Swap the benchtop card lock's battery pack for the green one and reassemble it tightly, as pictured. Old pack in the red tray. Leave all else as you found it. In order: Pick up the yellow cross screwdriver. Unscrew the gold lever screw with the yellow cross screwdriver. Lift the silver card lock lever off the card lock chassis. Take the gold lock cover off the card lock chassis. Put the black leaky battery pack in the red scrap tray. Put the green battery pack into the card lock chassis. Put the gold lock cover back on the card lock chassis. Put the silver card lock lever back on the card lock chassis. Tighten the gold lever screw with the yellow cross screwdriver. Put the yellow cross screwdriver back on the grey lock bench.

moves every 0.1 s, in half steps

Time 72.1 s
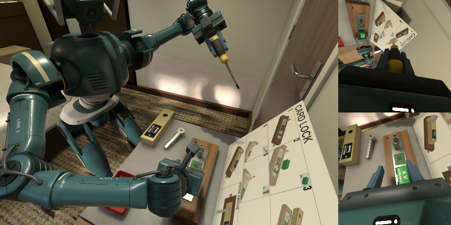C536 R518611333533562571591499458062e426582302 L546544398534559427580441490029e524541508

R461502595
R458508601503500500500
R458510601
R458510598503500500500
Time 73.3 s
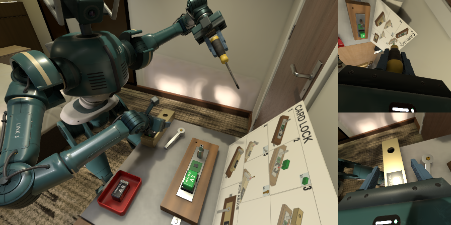C536 R493616394534558574591500458081e418589302 L546544398534559427580441490029e524541508

hold
hold
hold
R500500500
R501502501
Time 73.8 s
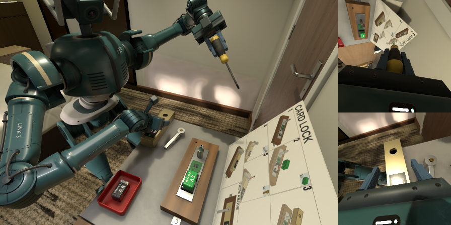C536 R492616395534558574591500458081e419589302 L546544398535559427580441490029e524541508

R503510506
R505518511500498500500
R507524513
R505526511
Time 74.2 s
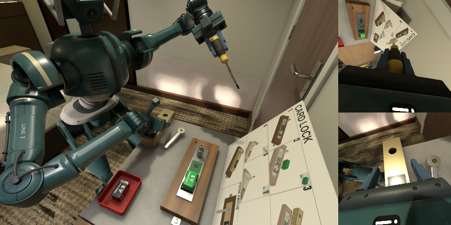C536 R494621397534558575591500459081e421591304 L546544398535559427580441490029e524541508

R503522506
R501516504
hold
R500504500
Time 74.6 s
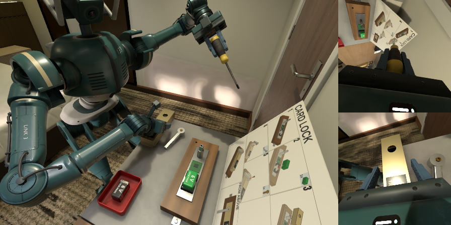C536 R494623398534558575591500459081e421593305 L546544398534559427580441490029e524541508

hold
R500500500500500500460
R500500500500500500460
R500500500500500500460
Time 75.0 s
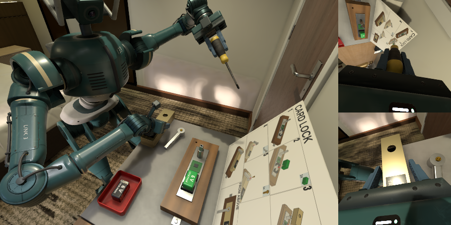C536 R494624398534558575591500459066e421593305 L546544398534559427580441490029e524541508

R500500500500500500460
R500500500500500500460
R500500500500500500490
R500500500500500500490
R500500500500500500490
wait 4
R500484500
